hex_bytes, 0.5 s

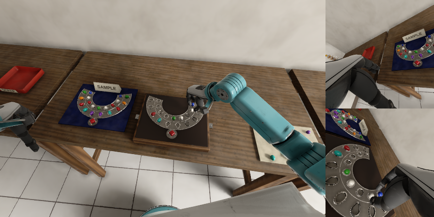R 127 524 408, 0 100 2, -53 -2 85, 10, tips 15 29 124, 15 64 125, 6 43 74. L -371 394 218, -1 100 1, 53 2 -85, 96, tips 15 12 123, 21 -106 124, 4 -106 125. Base. Head -12 53. Camera 593, 0 80 60, 100 0 0

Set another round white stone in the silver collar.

800800800800800800FB77FE84F80180E7AB801800800800800800800800800800000800800800800800800800800800800800800800800
